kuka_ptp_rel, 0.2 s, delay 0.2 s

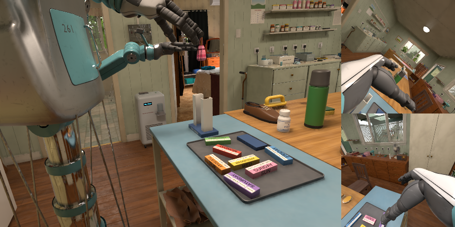R joints 102 32 -108 142 -136 112 7, 412 -147 431, 64 29 -71, 42 -91 0, 96, tips 15 -12 123, 21 106 124, 4 106 125. L joints -18 14 -3 135 -22 -31 117, 439 242 399, 84 -54 -8, -54 -84 -6, 96, tips 15 12 123, 21 -106 124, 4 -106 125. Torso joints 509. Base. Camera 393 -649 416, -4 95 -30, 100 2 -7

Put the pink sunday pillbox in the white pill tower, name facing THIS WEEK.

R: PTP_REL {A1 -0.01, A2 -0.13, A3 0.04, A4 -0.09, A5 0.06, A6 0.04, A7 0.01}
L: PTP_REL {A1 -0.01, A2 0.07, A3 0.08, A4 -0.05, A5 0.08, A6 0.05, A7 0.05}
SET_base({forward 7.1, left 8.9, turn_left -6.91})
